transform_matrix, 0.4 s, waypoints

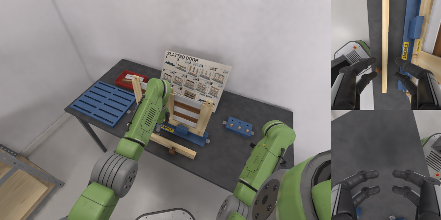R 300 -463 812, -5 -11 -99, -58 82 -6, 25, tips 18 -20 131, 18 20 131, -18 20 130, -18 -20 131. L 517 -46 881, 0 0 -100, 82 -58 0, 40, tips 18 28 146, 18 -28 147, -18 -28 147, -18 28 147. Base. Head -9 52. Camera 107 -13 1532, 61 -9 -78, -15 -99 0
right matrix: -0.816 -0.575 -0.053 0.300 -0.568 0.816 -0.106 -0.463 0.105 -0.056 -0.993 0.812; gripper: 0.025; thumb: 0.018 -0.020 0.131; index: 0.018 0.020 0.131; middle: -0.018 0.020 0.130; ring: -0.018 -0.020 0.131
left matrix: 0.579 0.815 -0.002 0.517 0.815 -0.579 0.004 -0.046 0.002 -0.004 -1.000 0.881; gripper: 0.040; thumb: 0.018 0.028 0.146; index: 0.018 -0.028 0.147; middle: -0.018 -0.028 0.147; ring: -0.018 0.028 0.147
base: 0.000 0.000 0.000
head: -0.150 0.900

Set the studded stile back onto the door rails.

right matrix: -0.816 -0.575 -0.053 0.300 -0.568 0.816 -0.107 -0.464 0.105 -0.057 -0.993 0.812; thumb: 0.018 -0.021 0.130; middle: -0.018 0.019 0.131
left matrix: 0.573 0.820 0.002 0.515 0.820 -0.573 0.001 -0.043 0.002 0.001 -1.000 0.767; middle: -0.018 -0.027 0.147
